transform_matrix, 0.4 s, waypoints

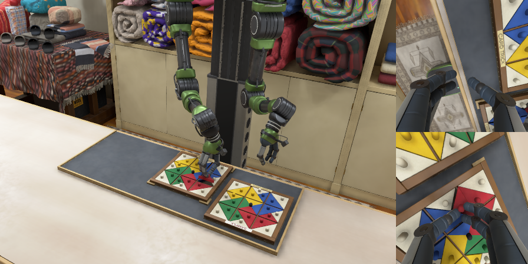R 520 177 965, 34 -1 -94, 84 -43 31, 3, tips 0 -12 145, 12 11 147, -12 5 145. L 351 372 996, 0 0 -100, 93 -36 0, 20, tips 0 19 145, 12 -18 146, -12 -18 146. Base. Camera 1616 678 1809, -79 -40 -48, -46 89 3
right matrix: 0.410 0.845 0.344 0.520 0.901 -0.434 -0.009 0.177 0.142 0.314 -0.939 0.965; gripper: 0.003; thumb: 0.000 -0.012 0.145; index: 0.012 0.011 0.147; middle: -0.012 0.005 0.145
left matrix: 0.357 0.934 0.001 0.351 0.934 -0.357 0.003 0.372 0.003 0.000 -1.000 0.996; gripper: 0.020; thumb: 0.000 0.019 0.145; index: 0.012 -0.018 0.146; middle: -0.012 -0.018 0.146
base: 0.000 0.000 0.000

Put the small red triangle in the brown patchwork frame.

right matrix: 0.408 0.850 0.333 0.520 0.902 -0.431 -0.004 0.175 0.140 0.302 -0.943 0.962; gripper: 0.000; thumb: 0.000 -0.008 0.144; index: 0.012 0.006 0.145
left matrix: 0.357 0.934 0.001 0.351 0.934 -0.357 0.004 0.372 0.004 0.000 -1.000 0.996; middle: -0.012 -0.017 0.146
